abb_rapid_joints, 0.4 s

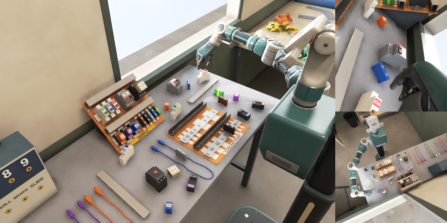R joints 83 49 -75 41 116 -79 -88, 663 -378 104, 17 -3 -98, 28 96 1, 35, tips 15 13 124, 15 81 125, 6 44 75, -10 40 66, -22 39 59. Torso joints 615. Base. Camera -50 722 883, 51 -56 -65, -75 -66 -3
MoveAbsJ [83.0,48.7,-75.2,41.4,116.4,-79.3,-88.1], vmax, fine, tool0;
g_MoveTo 34.6;
Set_thumb [14.8,12.7,124.0];
Set_index [14.8,81.0,125.0];
Set_middle [5.8,43.6,74.7];
Set_ring [-9.9,40.0,65.8];
Set_little [-21.6,38.6,59.1];
Set_torso [615.4];
Set_base [0.0,0.0,0.0];

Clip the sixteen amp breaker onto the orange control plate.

MoveAbsJ [82.8,48.7,-75.3,41.4,116.2,-79.2,-88.4], vmax, fine, tool0;
g_MoveTo 34.5;
Set_thumb [14.9,12.8,124.0];
Set_index [15.0,81.9,125.1];
Set_middle [5.8,43.5,74.7];
Set_ring [-9.7,40.1,66.2];
Set_little [-21.4,38.6,59.1];
Set_base [-0.2,0.0,0.0];
